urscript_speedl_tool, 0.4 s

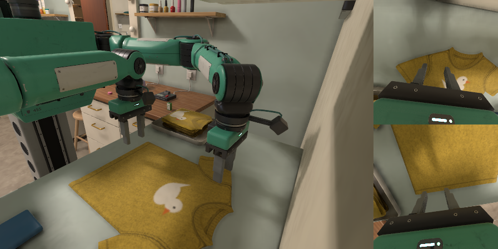R -147 293 507, 0 100 0, -59 0 -81, 44. L 97 297 365, 0 100 0, -60 0 -80, 44. Base. Camera 360, 2 44 90, 100 -3 0

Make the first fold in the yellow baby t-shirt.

speedl(in_tool([-0.005, -0.037, 0.014, 0.00, 0.00, 0.00]), a=5) # right
rq_move(153) # right
speedl(in_tool([0.021, 0.026, 0.017, 0.01, 0.00, 0.00]), a=5) # left
rq_move(153) # left
set_base([0.000, 0.000, 0.000])
